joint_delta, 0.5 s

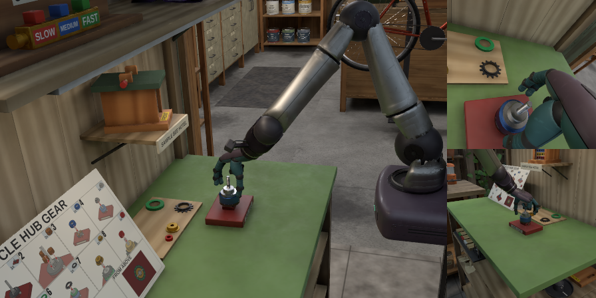R joints 14 29 33 113 94 -37 -60, 562 58 90, 14 10 -99, 82 -57 6, 75, tips 14 1 124, 23 92 125, 6 92 125, -10 41 64, -22 39 58. Torso joints 672. Base. Camera 157 1264 770, 30 -87 -40, -95 -29 -7

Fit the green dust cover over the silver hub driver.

R547444545464635497331501t500499500i500500500m500500500r500499502l500500500 B500500500
